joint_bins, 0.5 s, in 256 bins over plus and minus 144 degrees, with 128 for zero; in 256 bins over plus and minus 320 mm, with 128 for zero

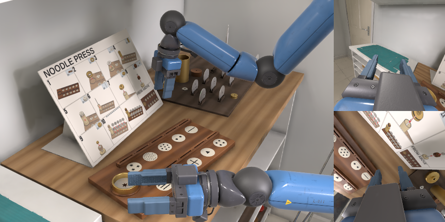R joints 1 25 95 0 -113 -40, 586 -220 122, 12 0 -99, 63 -77 7, 48. L joints 15 -18 117 -3 -9 3, 533 336 191, 97 26 0, 26 -97 0, 63. Torso joints 727. Base. Camera 384 842 670, 15 -85 -50, -98 -18 1

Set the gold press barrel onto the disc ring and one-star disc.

141 131 125 128 128 81 158 128 128 128 128 128 128 171 128 128 128 128
